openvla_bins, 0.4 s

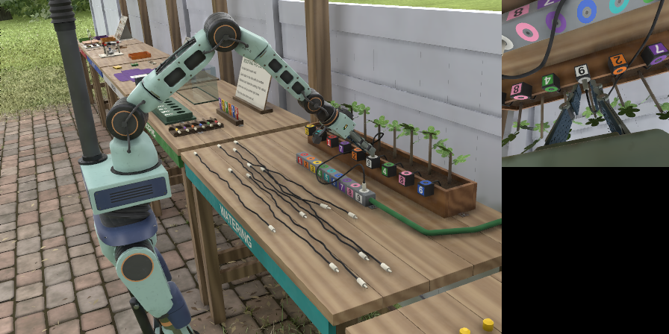R 383 -63 1741, 72 50 49, -38 -32 87, 24. Base. Camera 1595, -9 -93 -36

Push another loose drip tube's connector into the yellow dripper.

86 102 113 137 134 153 44 128 128 128
